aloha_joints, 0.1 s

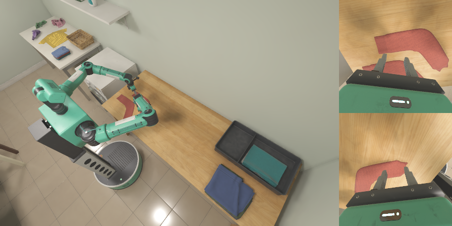R joints 93 33 -118 105 -98 64 -48, 547 -143 113, 4 0 -100, -85 -52 -3, 50. L joints 85 26 -105 84 85 -71 41, 649 110 123, 5 -1 -100, -34 -94 -1, 50. Torso joints 718. Base. Camera 143 -981 1415, 35 41 -84, 66 -75 -8
[1.489, 0.448, -1.826, 1.470, 1.480, -1.242, 0.709, 0.46, 1.619, 0.578, -2.052, 1.835, -1.704, 1.112, -0.833, 0.45, 0.718, 0.000, 0.000, 0.000]

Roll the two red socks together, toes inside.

[1.448, 0.457, -1.826, 1.412, 1.477, -1.228, 0.769, 0.43, 1.579, 0.539, -2.057, 1.816, -1.720, 1.100, -0.822, 0.43, 0.718, 0.000, 0.000, 0.000]
